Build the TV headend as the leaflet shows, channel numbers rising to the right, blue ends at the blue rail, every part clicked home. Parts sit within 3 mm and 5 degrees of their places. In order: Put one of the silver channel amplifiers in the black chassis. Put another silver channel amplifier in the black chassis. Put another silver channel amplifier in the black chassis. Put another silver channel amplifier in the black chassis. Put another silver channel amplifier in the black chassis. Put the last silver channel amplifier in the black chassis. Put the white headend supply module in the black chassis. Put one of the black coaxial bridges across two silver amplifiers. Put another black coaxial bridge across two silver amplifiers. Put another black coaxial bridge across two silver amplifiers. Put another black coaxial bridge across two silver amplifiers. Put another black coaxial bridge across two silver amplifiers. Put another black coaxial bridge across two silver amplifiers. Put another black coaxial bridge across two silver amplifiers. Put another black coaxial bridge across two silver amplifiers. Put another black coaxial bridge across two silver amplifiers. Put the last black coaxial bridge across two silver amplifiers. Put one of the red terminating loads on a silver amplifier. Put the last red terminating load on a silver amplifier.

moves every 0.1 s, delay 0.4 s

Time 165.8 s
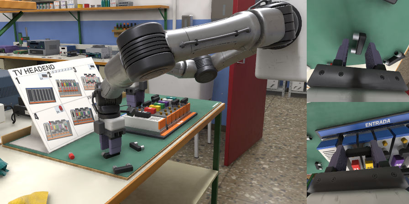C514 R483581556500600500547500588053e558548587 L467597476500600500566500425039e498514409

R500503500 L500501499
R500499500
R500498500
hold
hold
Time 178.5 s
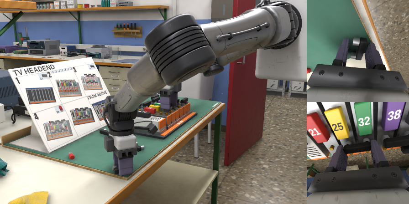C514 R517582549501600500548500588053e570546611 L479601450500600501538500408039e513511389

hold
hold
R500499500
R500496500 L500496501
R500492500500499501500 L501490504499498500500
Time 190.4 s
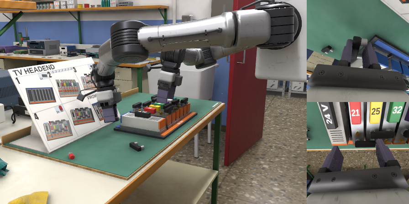C514 R512571536483599502535504594074e560537605 L463587525517597481516516597025e485512464

R493492497502495506500 L510488500492482496500
R493493498502495506500 L510488500492483496500
R493493498501496506500 L510489501492483496500
R493493497501496506500 L511489502492483496500
R493492497501496506500 L511489501492483496500
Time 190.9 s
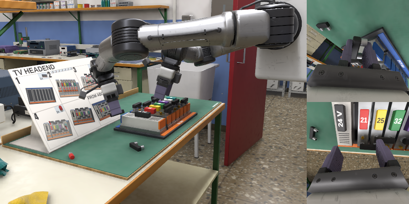C514 R509567534473596503528505596074e558534605 L468582525530592475490529595025e485510467

R493492497502496506500 L510489501492483496500
R492492497502495506500 L510489501492482496500
R492492497501495506500e497491500 L510489501492482496500e499495498
R493493497501496506500 L511489501492483496500
R493493497501496506500 L511489502492483496500
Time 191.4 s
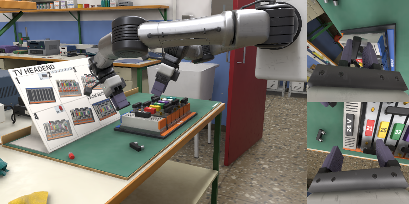C514 R505563533461592503519505598074e557531605 L474575525546585474461545580025e485509467

R493493496501496506500 L511490502492483495500
R492493497502496506500 L511490502492483495500
R492493497502495506500 L511490502492483496500
R491493497501495506500 L511490502492483496500
R491494497501496506500 L511490502492483496500
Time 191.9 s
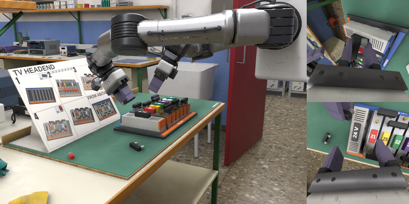C514 R501558531451587502510504599074e556527605 L479569526560577480442559556025e485507466

R491495497502496506500 L511491502492482496500
R491498497502496505500 L512492502492483496500e499495490
R491501498501497504500 L512494502493484496500e499495490
R492504499500498503500 L511496502494486497500e499496491
R494506500 L507498501496490498500
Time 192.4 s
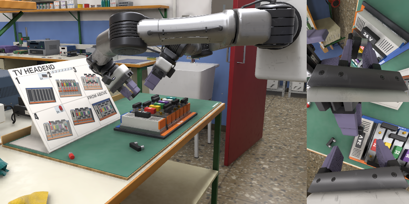C514 R497555529441581499501502600074e555525605 L485563528571570490434571526025e485506461

R494506500 L504499501498495499500
R494507500 L501499501499498499500
R495506500
R497504500
R498502500
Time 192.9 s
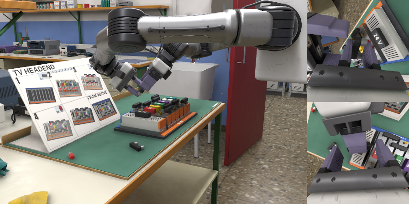C514 R492556528436577498496500600074e555526604 L491561528576565502435576499025e484504456

hold
hold
hold
R501499500500500500469
R501499501
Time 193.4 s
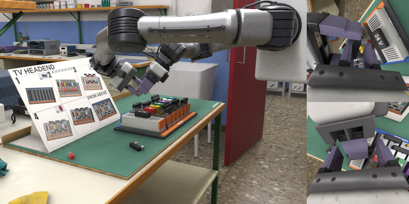C514 R490558528436577498496500600074e555527603 L491560529577564503436577497025e484504456

hold
R500499501
hold
hold
hold
hold
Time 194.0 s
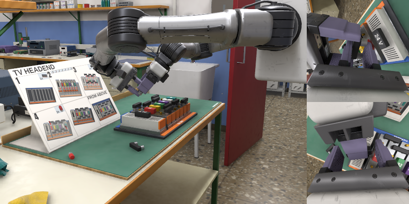C514 R490558529436577498496500600066e555527603 L491560529577564502436577497025e484504456

hold
hold
L500500500500500500540
L500500500500500500540
L500500500500500500540
L500500500500500500540
L500500500500500500540
L500500500500500500532
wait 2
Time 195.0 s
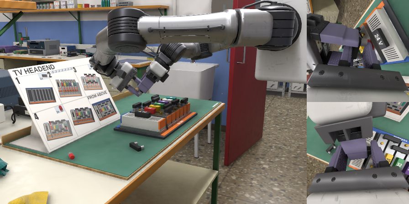C514 R490558529436577498496500600053e555527604 L491560529577564502436577497027e484504456

hold
hold
R501501500 L498499500
R502502500 L495496500
R504503501 L489490500
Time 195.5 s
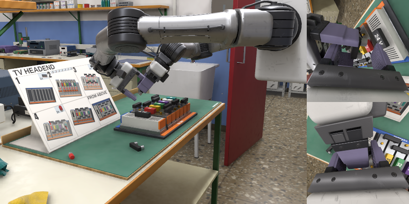C514 R490558529436577498496500600053e555527604 L491560529577564502436577497068e484504456

R506505504500501499500 L482485499500500501500
R506506509499503497500 L481486496501502502500
R505507516498505494500 L484493491503505505500
R503506521498506491500 L492504486504509507500
R502505525498507490500 L500513481505512510500
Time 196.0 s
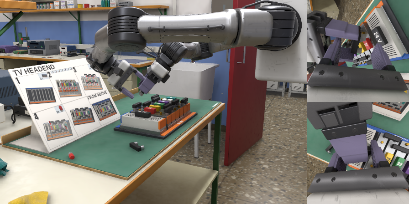C514 R491559529436577498496500600053e555528604 L488558529577564502436577497068e484504456

R501504526498507490500 L504519479506513512500
R500504526497508489500 L505521478506514512500
R500504526497508489500e505495509 L505521479506514512500
R500504526498508490500 L505521480506514512500
R500505526498507490500 L505520480506514513500e502497482
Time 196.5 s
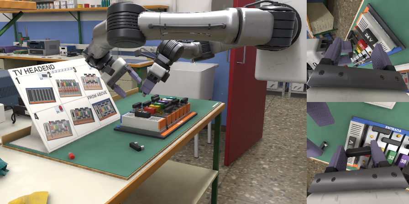C514 R493562539447585501507503600053e559529608 L483558522568574497427567512068e484501453

R500506525497507489500 L506521480506514512500e503496480
R500506525498508490500 L505521481506514512500
R500506526498508490500 L505521481506514512500
R500507525498507490500 L505521481506513512500
R500509524497507490500 L505521482506513512500
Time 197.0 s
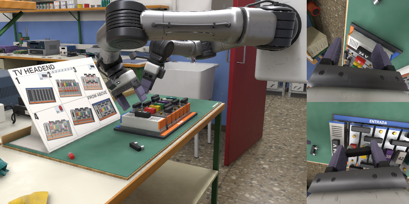C514 R493565553465594503522505597053e562528614 L486570511547588490421547539068e485501442

R499511522498508490500 L505522483506514512500
R500513522498508489500 L505522483506514512500
R500515517498507490500 L504523484506513512500
R500517512498506492500 L504523486506513512500
R500515507499504494500e500502497 L503519490505511509500
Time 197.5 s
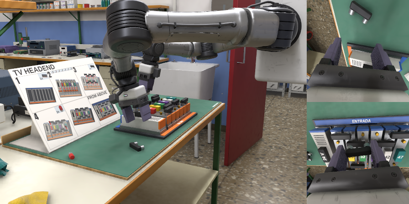C514 R493569567484599502536504593053e564529616 L489581501523597492426523563068e487502432

R501510504499502497500 L502513494504508506500
R500505501500501499500 L500507498502505504500
R500502500
hold
L500500500
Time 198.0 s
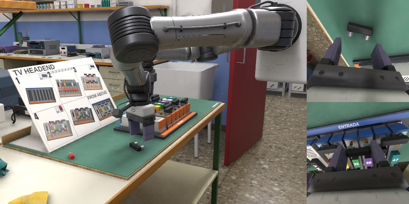C514 R493577574500600500546500589053e564531615 L491593494503600499440502580068e490506423

hold
R500501500 L500501500
R499503500500500501500 L500503500
R499505500500499501500 L499505500500499500500
R500506500 L499506499
R500507500 L500506499
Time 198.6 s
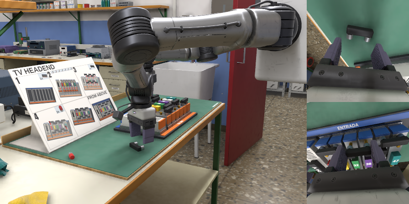C514 R493577574500600500547500588053e564531615 L491594493500600500442500582068e490507423

R500510500 L500507500
R500512500 L500508500
R500513500 L500508500
R499515500 L500507500
L499505499
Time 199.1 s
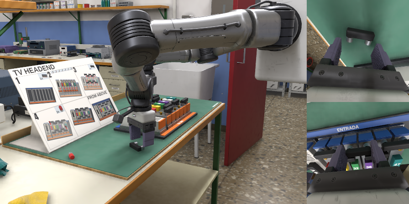C514 R493580574499600500546500589053e564532614 L491597493500600500442500581068e490508423

R500511500 L499503499
R500503500
R499498500 L500500499
hold
R499498500
